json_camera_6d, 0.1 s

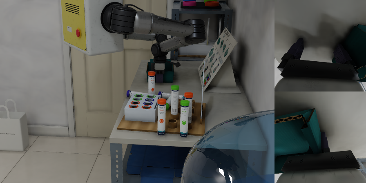R 123 -64 2113, 0 95 32, -7 32 -94, 9. L 146 -174 2425, 0 94 33, -6 33 -94, 92. Base. Camera 1528, 0 -94 -34
{"right": {"position": [0.123, -0.064, 2.113], "rotation": [0.998, 0.019, -0.065, -0.068, 0.322, -0.944], "gripper": 0.009}, "left": {"position": [0.146, -0.174, 2.425], "rotation": [0.998, 0.020, -0.062, -0.065, 0.334, -0.941], "gripper": 0.092}, "base": [0.000, 0.000, 0.000]}

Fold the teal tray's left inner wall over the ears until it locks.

{"right": {"position": [0.123, -0.054, 2.116], "rotation": [0.998, 0.017, -0.068, -0.069, 0.312, -0.947], "gripper": 0.008}, "left": {"position": [0.145, -0.170, 2.417], "rotation": [0.998, 0.022, -0.062, -0.066, 0.333, -0.941], "gripper": 0.092}, "base": [0.000, 0.000, 0.000]}
